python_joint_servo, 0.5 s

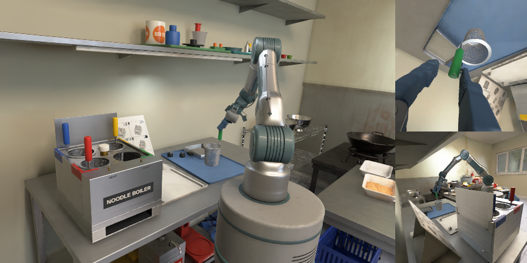R joints 33 36 94 46 47 -103, 631 -240 224, 45 34 -83, -61 79 0, 47. Torso joints 196. Base. Camera -539 642 602, 82 -51 -27, -51 -86 6
arm.servo_j([0.584, 0.637, 1.641, 0.805, 0.821, -1.791])
arm.gripper.move(0.047)
torso.move(0.196)
base.move(0.000, 0.000, 0.000)

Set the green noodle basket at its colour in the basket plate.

arm.servo_j([0.574, 0.671, 1.646, 0.834, 0.786, -1.824])
